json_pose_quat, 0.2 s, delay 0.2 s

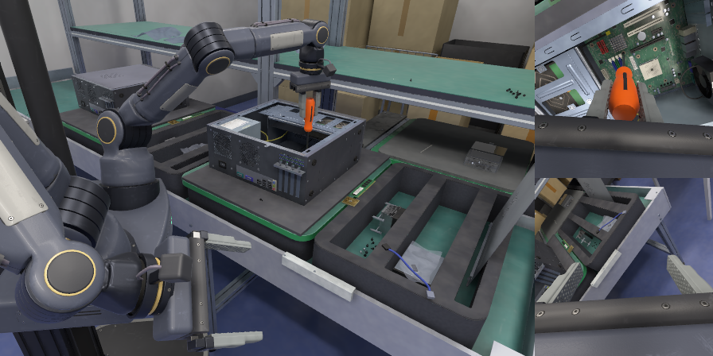R 351 -385 307, 83 32 -47, 5 -87 -50, 110. L 583 273 330, 3 3 -100, -96 -29 -4, 32. Camera 334 -728 672, 11 87 -49, 99 -12 2
{"right": {"position": [0.351, -0.385, 0.307], "rotation": [0.239, -0.850, 0.098, -0.458], "gripper": 0.110}, "left": {"position": [0.583, 0.273, 0.330], "rotation": [0.022, -0.802, 0.596, -0.005], "gripper": 0.032}}

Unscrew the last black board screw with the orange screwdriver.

{"left": {"position": [0.585, 0.273, 0.331], "rotation": [0.020, -0.468, 0.883, 0.006], "gripper": 0.000}}
